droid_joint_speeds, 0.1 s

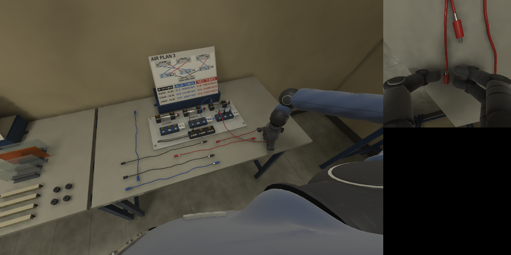R joints 34 79 -63 111 -71 -27 143, 479 -622 -8, -1 -17 -99, 90 -42 6, 24, tips 0 -24 159, 15 22 160, -15 23 160. Torso joints 885. Base. Head -16 53. Camera 125 -31 830, 57 -16 -80, -28 -96 -1

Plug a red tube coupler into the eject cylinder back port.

[0.00, 0.00, 0.00, 0.00, 0.00, 0.00, 0.00, 0.89, 0.000, 0.060, -0.001, 0.000, -0.041, 0.007, 0.000, -0.050, 0.001, 0.000, 0.000, 0.000, 0.00, 0.00, 0.00]
